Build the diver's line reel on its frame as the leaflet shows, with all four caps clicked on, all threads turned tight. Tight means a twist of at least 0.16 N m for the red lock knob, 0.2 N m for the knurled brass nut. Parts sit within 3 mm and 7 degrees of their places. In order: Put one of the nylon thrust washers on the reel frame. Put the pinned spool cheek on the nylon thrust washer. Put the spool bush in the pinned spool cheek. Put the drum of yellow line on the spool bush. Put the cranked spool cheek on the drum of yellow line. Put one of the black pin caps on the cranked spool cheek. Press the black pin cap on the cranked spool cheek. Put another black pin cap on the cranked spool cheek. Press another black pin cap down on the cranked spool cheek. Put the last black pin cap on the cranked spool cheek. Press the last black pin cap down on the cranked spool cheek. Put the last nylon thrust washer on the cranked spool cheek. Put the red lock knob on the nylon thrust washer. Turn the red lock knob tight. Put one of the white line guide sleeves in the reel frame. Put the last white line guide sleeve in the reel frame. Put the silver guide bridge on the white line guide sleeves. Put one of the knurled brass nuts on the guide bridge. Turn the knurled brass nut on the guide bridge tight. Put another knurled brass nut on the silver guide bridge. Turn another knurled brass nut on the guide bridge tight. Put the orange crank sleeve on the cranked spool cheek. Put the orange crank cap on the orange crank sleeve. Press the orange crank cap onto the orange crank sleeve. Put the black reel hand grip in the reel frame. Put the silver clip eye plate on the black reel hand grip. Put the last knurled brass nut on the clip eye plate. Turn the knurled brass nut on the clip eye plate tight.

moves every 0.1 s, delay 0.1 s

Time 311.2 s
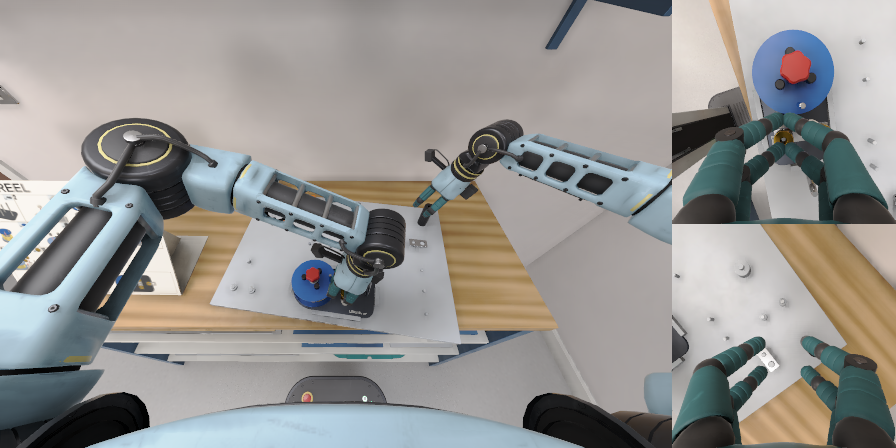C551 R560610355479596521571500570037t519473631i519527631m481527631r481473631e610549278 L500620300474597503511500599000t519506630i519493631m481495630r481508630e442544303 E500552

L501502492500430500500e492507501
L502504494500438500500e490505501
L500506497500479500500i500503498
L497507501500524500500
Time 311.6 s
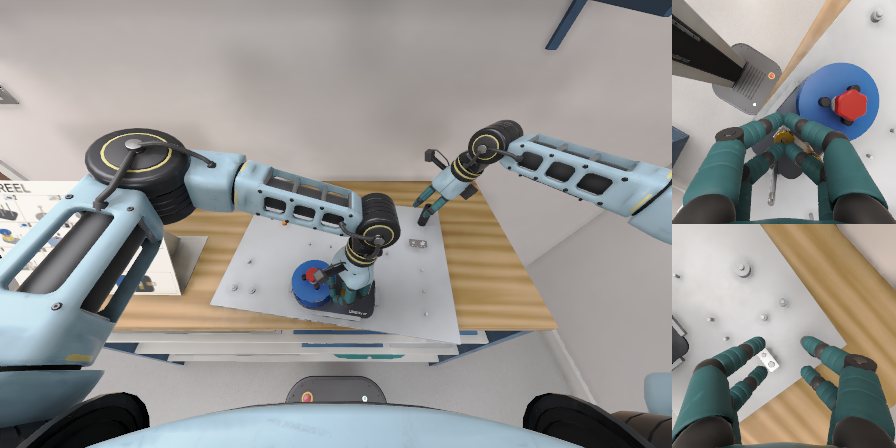C551 R560610355479596521571500570037t519473631i519527631m481527631r481473631e610549278 L501621297479596485441500581000t519506630i519493631m481495630r481508630e439546304 E500552

L496505504500557500500
L497503506500568500500i500503499r500497499
L499503506500571501500
L500503506500571501500
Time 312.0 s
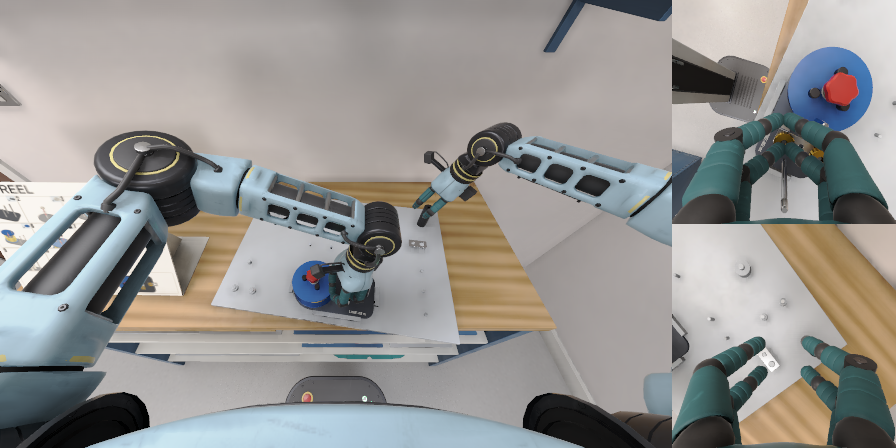C551 R560611355479596521571500570037t519473631i519527631m481527631r481473631e610549278 L501623299475597496482500598000t519506630i519493630m481495630r481508630e442546304 E500552

L502503506500571501500
L503503505500571501500
L504503504500572501500
L504503503500572501500
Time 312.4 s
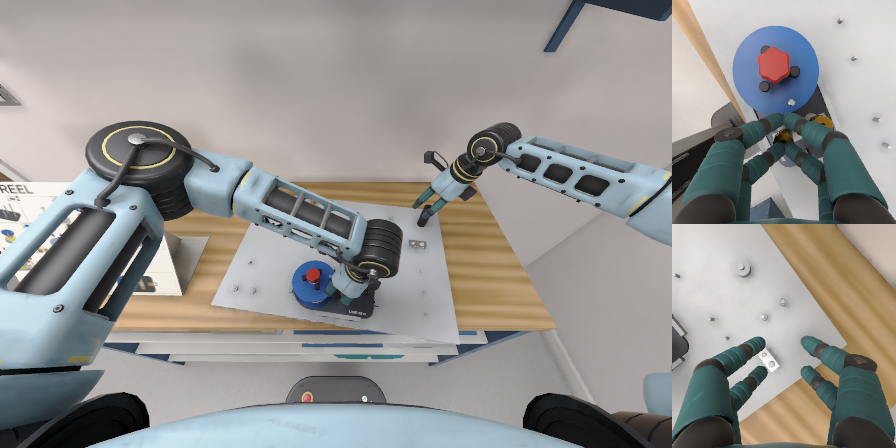C551 R560611355479596521571500570037t519473631i519527631m481527631r481473631e610549278 L501623302480597517563500577000t519506630i519493630m481495629r481508629e442543304 E500552

L505503502501571501500
L505503501501571500500r500498500
L505503499501571500500m500502500e478490496
L505503497500572500500
